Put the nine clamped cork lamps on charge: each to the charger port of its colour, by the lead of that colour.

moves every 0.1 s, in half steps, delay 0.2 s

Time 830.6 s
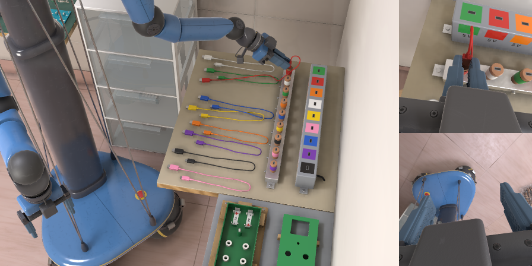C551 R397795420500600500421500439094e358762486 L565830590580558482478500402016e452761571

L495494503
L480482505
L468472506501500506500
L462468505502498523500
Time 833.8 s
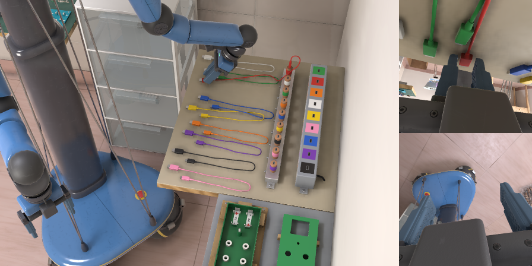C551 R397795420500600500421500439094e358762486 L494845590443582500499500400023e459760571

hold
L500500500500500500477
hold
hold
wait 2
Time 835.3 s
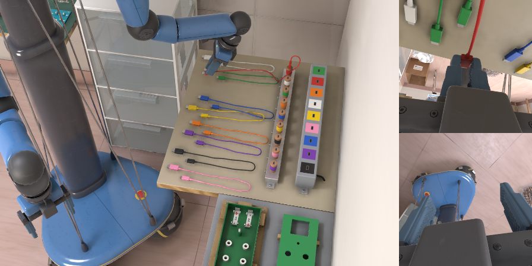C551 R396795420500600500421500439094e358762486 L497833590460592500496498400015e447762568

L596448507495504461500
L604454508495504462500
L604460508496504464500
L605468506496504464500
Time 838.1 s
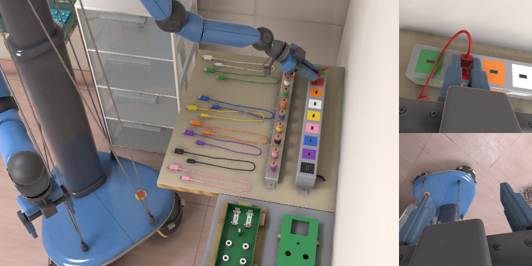C551 R397795420500600500421500439094e358762486 L587826571580557482478500402015e469757570

hold
L500512500
hold
hold
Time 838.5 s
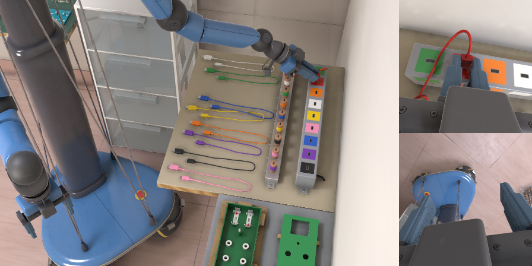C551 R396795420500600500421500439094e358762486 L587827571581556482478500402015e470756570

L500518500
L500524500
L500530500
L499530498
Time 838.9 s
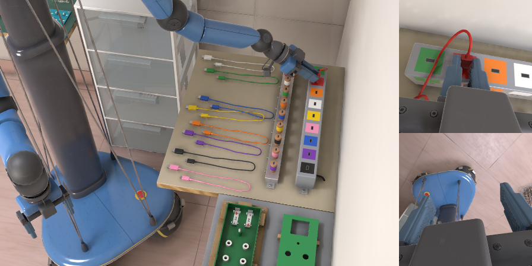C551 R396795420500600500421500439094e358762486 L587827571581556482478500402015e471756570

L499530498
L499526498
L499512498
L499498498
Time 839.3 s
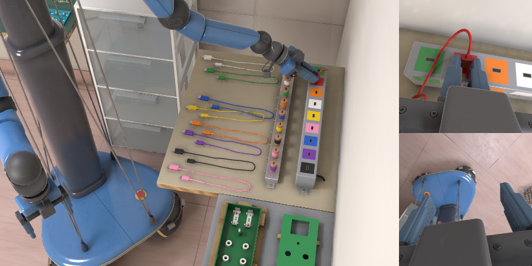C551 R395795420501600500421500439094e358762486 L587828571582554482478500402015e473755571

L499496498
L499494498
hold
hold
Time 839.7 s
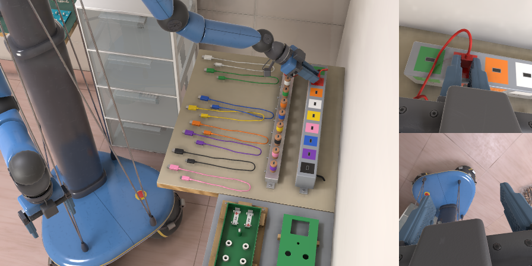C551 R397795420500600500421500439094e358762486 L587828571580557482478500402015e470756570

L498498501500500500500
hold
hold
hold
hold
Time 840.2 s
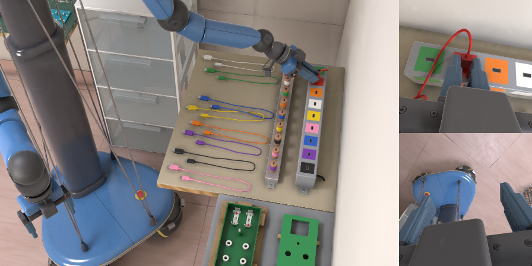C551 R397795420500600500421500439094e358762486 L587828571580558482478500402015e471756570

hold
hold
hold
L498498501500500500510
L498498501500500500505
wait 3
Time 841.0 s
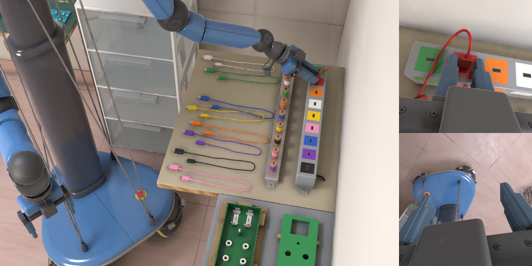C551 R397795420500600500421500439094e358762486 L587828571580558482478500402025e471756570

hold
hold
L492492502
L478478504
L468468506502502508500
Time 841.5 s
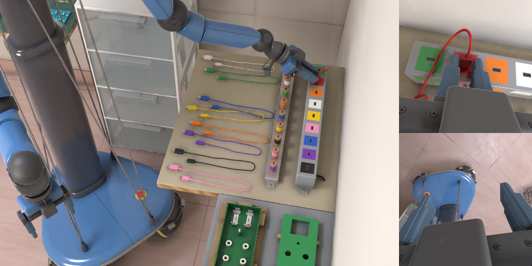C551 R397795420500600500421500439094e358762486 L587828571580558482478500402020e470756570

L465460510504502522500
L460454514508500536500
L449450524511498546500
L432452534511498552500
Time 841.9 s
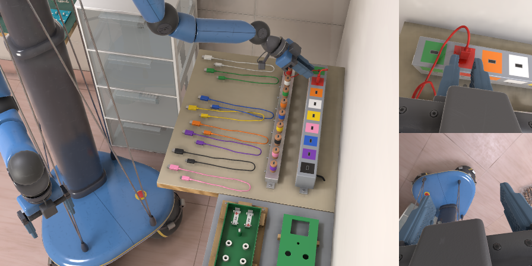C551 R396795420500600500421500439094e358762486 L581822573575564482477500403020e462759569

L419456543512500554500
L406466549511500552500
L400478554511500550500
L398494555512500548500
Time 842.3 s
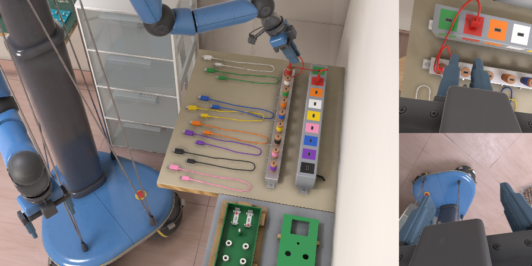C551 R397795420500600500421500439094e358762486 L566811580547588490478500402020e460760570

L398508555511500546500
L400520554510502544500
L401532553509502542500
L405546552507500543500
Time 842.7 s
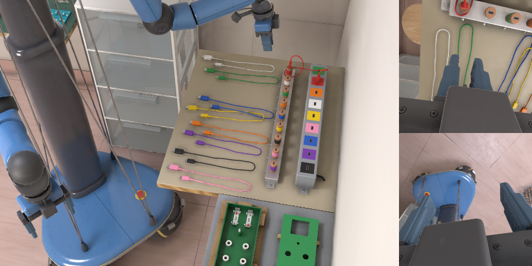C551 R396795420500600500421500439094e358762486 L544809591514599498479501402020e460760571

L412558548508500545500
L427566541509502542500
L448568529508502536500
L468562517507500530500
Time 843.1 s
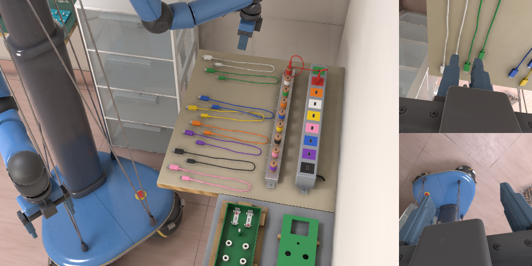C551 R396795420500600500421500439094e358762486 L523819603482598504479500402020e459760573

L485548510506500522500
L495532503504500514500
L497514499
L500502500501502502500
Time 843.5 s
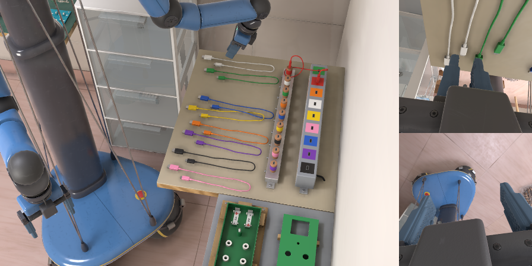C551 R397795420500600500421500439094e358762486 L515831607461592508479500402020e467757576

hold
hold
L482516504501500506500
L467532509502500514500
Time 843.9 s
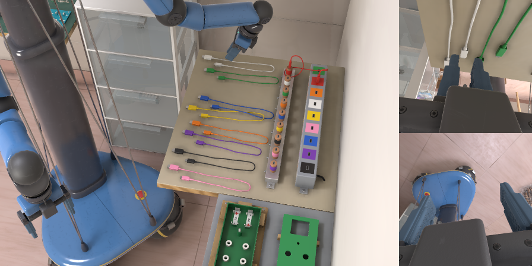C551 R396795420500600500421500439094e358762486 L515834607457590510478500403020e469756576

L460538510505500520500
L465536510505502520500
L474530506503502512500
L484522503502500504500
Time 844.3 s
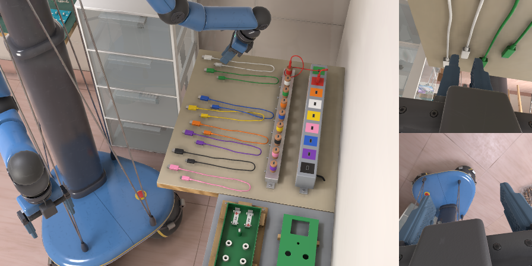C551 R396795420500600500421500439094e358762486 L509840609449585512478500403020e472755577

L492512502
hold
hold
L500500500500500500480
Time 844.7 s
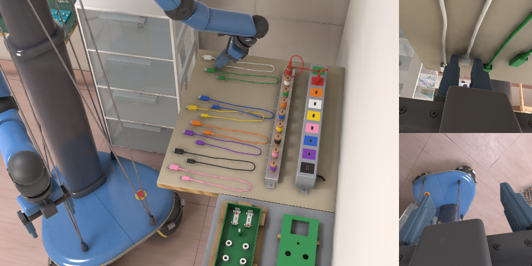C551 R397795420500600500421500439094e358762486 L505845610444582513477500403020e475753579

hold
hold
hold
L500498500
hold
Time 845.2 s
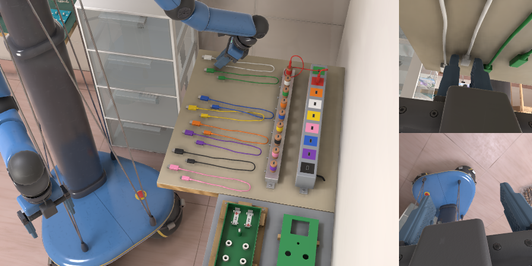C551 R397795420500600500421500439094e358762486 L505845610444582513477500403020e475753579

L500498500499500498500
L502488499498500490500
L504472498496500482500
L509458491493500472500
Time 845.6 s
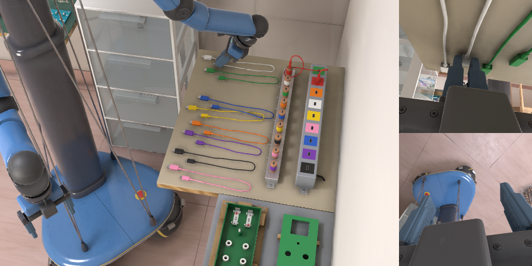C551 R397795420500600500421500439094e358762486 L505845610445582513477500403011e475753579

L520450486492500464500
L537448476488500457500
L553448468488500452500
L569452463488500451500
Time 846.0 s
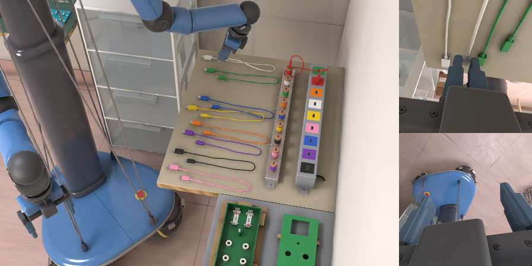C551 R396795420500600500421500439094e358762486 L509835607466594508477500403011e459760574

L579456456488500451500
L587462450488500451500
L591470448488500451500
L592478447488500451500
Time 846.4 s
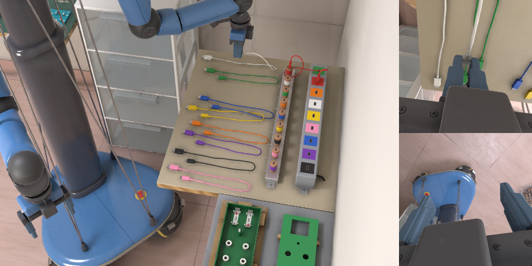C551 R396795420500600500421500439094e358762486 L522826600498600501477500403011e449762570

L590484446488500451500
L587490450487500449500
L582498454487500449500
L572506457487500449500
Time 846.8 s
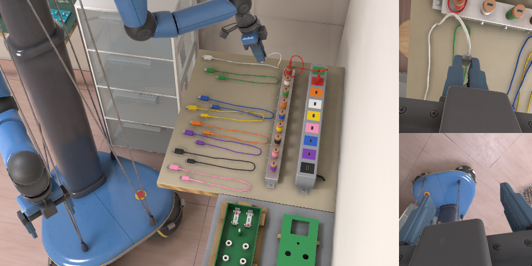C551 R396795420500600500421500439094e358762486 L544820587539592491477500403011e446762568

L560510463488500451500
L543514473489500454500
L529518482491500462500
L516520492494498474500
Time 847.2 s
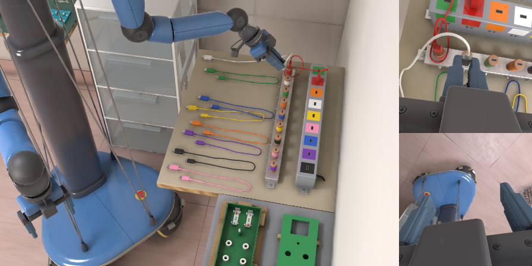C551 R397795420500600500421500439094e358762486 L559821579569571483477500403011e444763567

L508520498498498486500
L502512499
L500504500
hold
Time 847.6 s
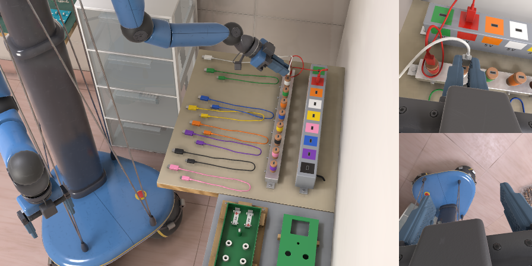C551 R397795420500600500421500439094e358762486 L562825577580557482478500402011e444763567

hold
L500506500
L500512500
L500514500
L500516500
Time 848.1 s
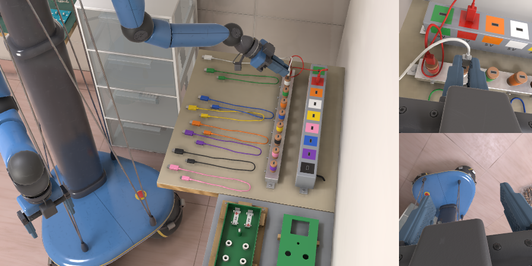C551 R396795420500600500421500439094e358762486 L562826577580557482478500403011e444763567

L498520501
L497526499
L497532499
L499534498
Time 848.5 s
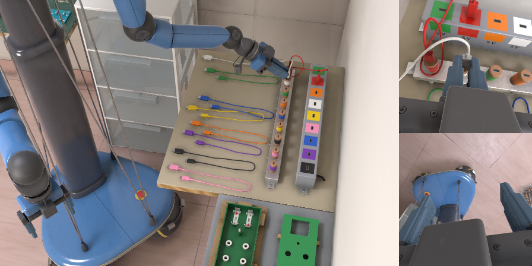C551 R396795420500600500421500439094e358762486 L563829577580557482478500403011e446762567

L497530499
L497528499
L499514498
L499500498
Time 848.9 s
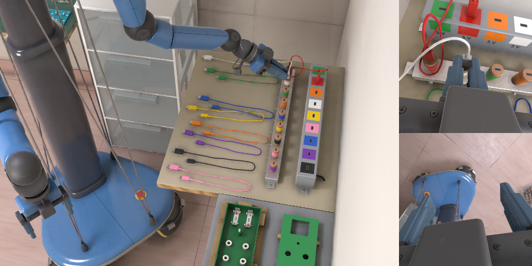C551 R396795420501600500421500439094e358762486 L562830577582554482478501402011e447762568

L499496498
hold
hold
hold
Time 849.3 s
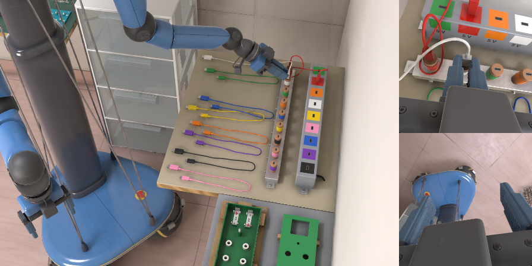C551 R397795420500600500421500439094e358762486 L562830577580557482478500402011e445763567

L498498501
hold
hold
hold
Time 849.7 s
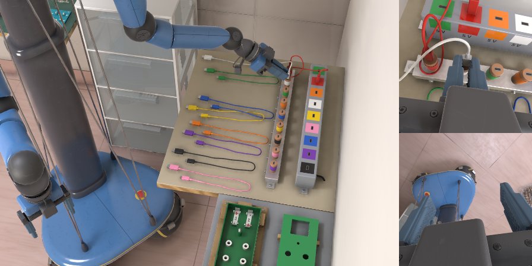C551 R397795420500600500421500439094e358762486 L562830577580558482478500402011e446762567

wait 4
L498498501500500500515
hold
hold
hold
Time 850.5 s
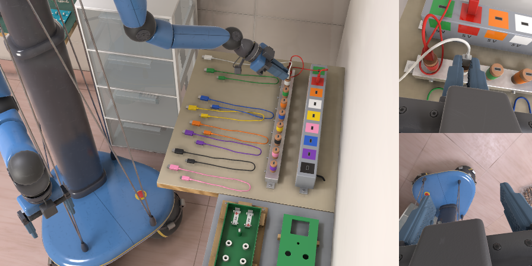C551 R397795420500600500421500439094e358762486 L562830577580558482478500402011e446762567

hold
hold
hold
L492492502
L478480504
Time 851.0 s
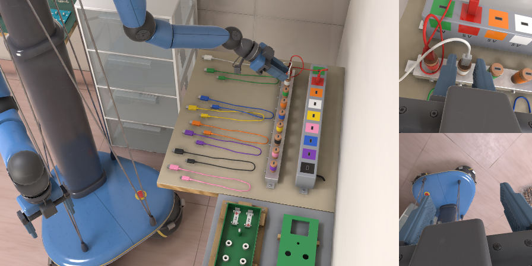C551 R396795420500600500421500439094e358762486 L562829577580557482478500402026e446762567

L466472507503502512500
L463466511507502528500
L459464522509500542500
L449468533511498552500
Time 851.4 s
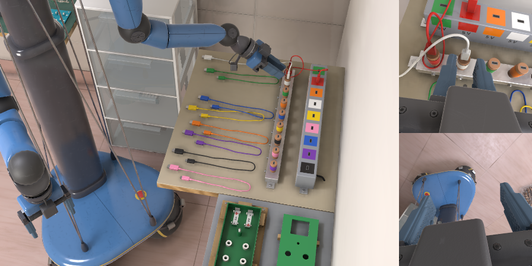C551 R397795420500600500421500439094e358762486 L559827578579559482477500403026e441763566

L439472544513498556500
L430478553513498556500
L421488562512500554500
L412500571512500554500
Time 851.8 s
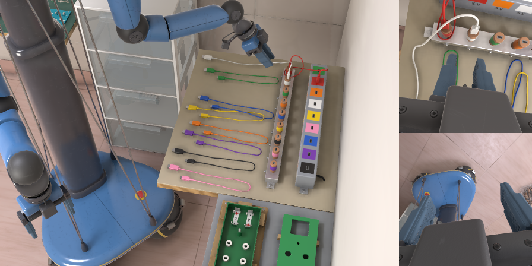C551 R396795420500600500421500439094e358762486 L547819584551585488478500403026e441763566

L409510574512500554500
L409520574511500552500
L412532575511500552500
L414542572512500554500
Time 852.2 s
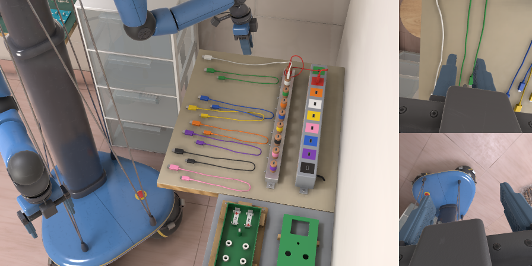C551 R396795420500600500421500439094e358762486 L528818599515599497478500402026e446762569

L431546559512502549500
L450548544510502544500
L471542527508500536500
L486530513506500526500
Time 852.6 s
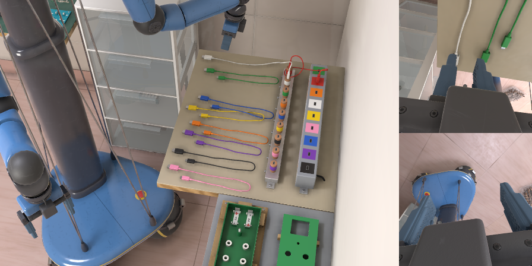C551 R396795420500600500421500439094e358762486 L510827613477597505478500402026e454761574

L495518503505502515500
hold
L499500498500500500500
hold
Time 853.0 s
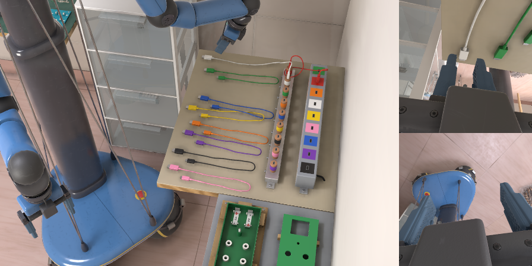C551 R397795420500600500421500439094e358762486 L506834617458590509478500402026e462758578

L498500501500500500497
L488510503500500504500
L472524507502500510500
L465534510504500518500
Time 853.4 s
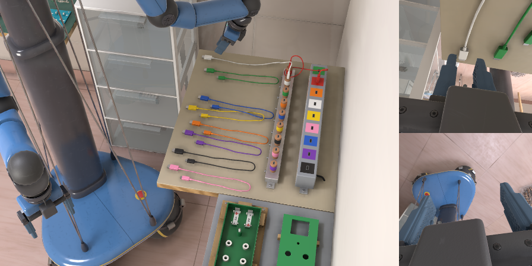C551 R396795420500600500421500439094e358762486 L506834617457590510478500402026e463758578

L463538511506500522500
L470534507503500516500
L480526505
L490516502501500502500
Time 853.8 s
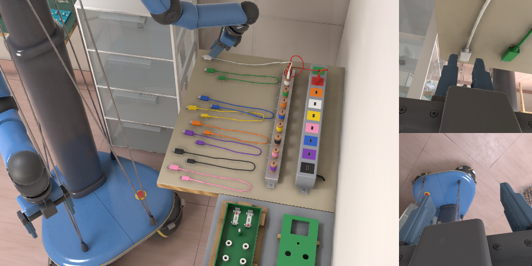C551 R396795420500600500421500439094e358762486 L499841619447584512478500402023e466757580

hold
hold
L500498500500500500477
hold
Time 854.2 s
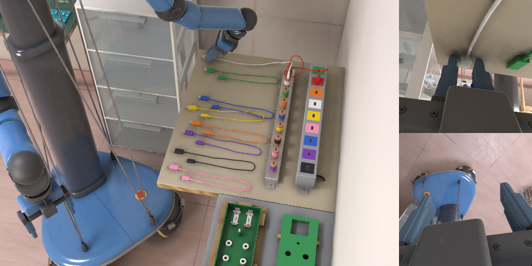C551 R396795420500600500421500439094e358762486 L496845619444582512478500402023e468755581

L500500500
hold
hold
hold
hold
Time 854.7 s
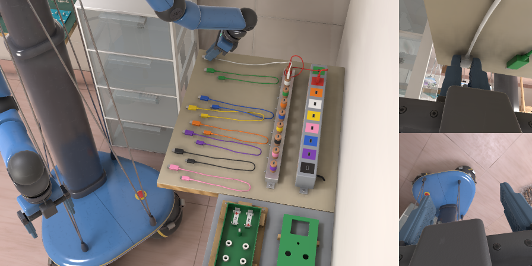C551 R397795420500600500421500439094e358762486 L496845619444582512478500402015e468756581

L502488499499500494500
L504472498496500486500
L509452491494500478500
L518436482493500472500
L535430472493500466500
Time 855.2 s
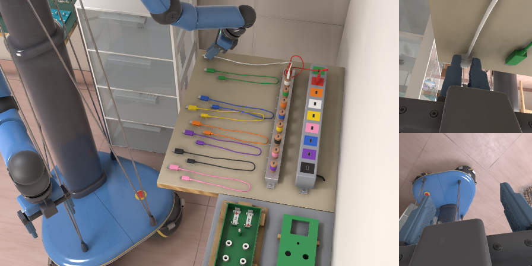C551 R397795420500600500421500439094e358762486 L497843619447584512478500402015e463758579

L554430461491500462500
L568436452491500462500
L579444447491500462500
L585452446490500465500
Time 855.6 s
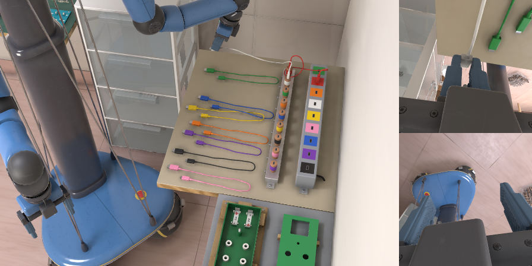C551 R396795420500600500421500439094e358762486 L505827613471595507478500403015e452761573

L586460444490500465500
L588466443491498467500
L589472440491498467500
L590476437492500469500
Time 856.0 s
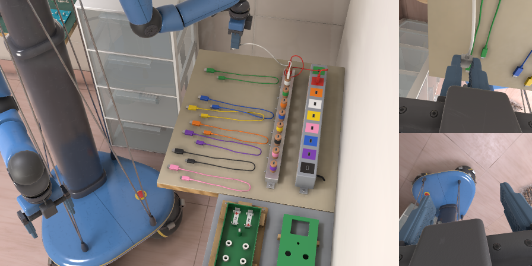C551 R397795420500600500421500439094e358762486 L522816602498600501477500403015e450762570

L589480436494500468500
L588486434494500468500
L586492430492500469500
L585496427491500467500
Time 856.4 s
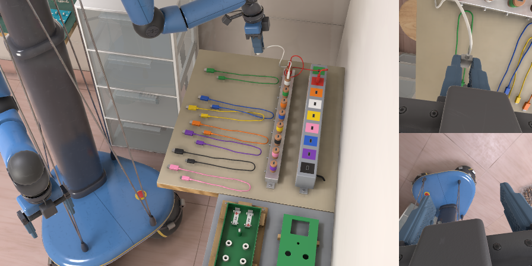C551 R396795420500600500421500439094e358762486 L542811588521598495478500402015e453761569

L582498426493500466500
L579504425493500466500
L576510422492500464500
L568518419491500462500
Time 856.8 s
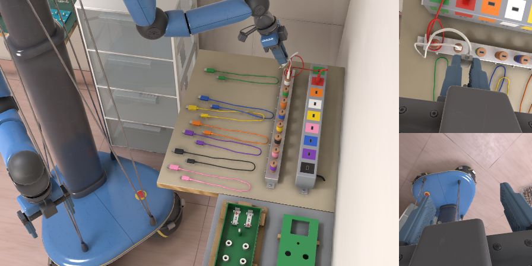C551 R397795420500600500421500439094e358762486 L560810573544589490478500402015e455761567

L561526418490500460500
L550534428490502460500
L536540441490502460500
L521540461493500472500
